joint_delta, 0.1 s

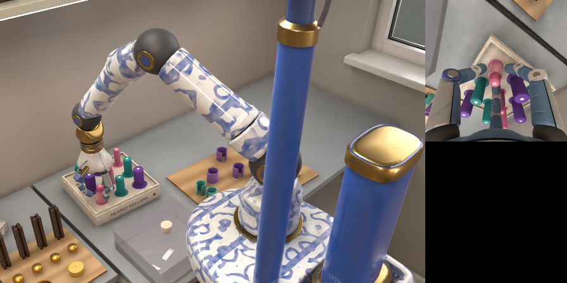R joints -23 48 -5 93 5 40 13, 535 160 864, -2 -1 -100, 100 3 -2, 38, tips 0 -27 146, 23 13 146, -24 14 146. Torso joints 587. Base. Camera -419 674 1750, 58 -59 -56, -70 -71 2

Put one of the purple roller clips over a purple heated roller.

R496467493502493536504507t500496501i505503501m497502501 B500500500
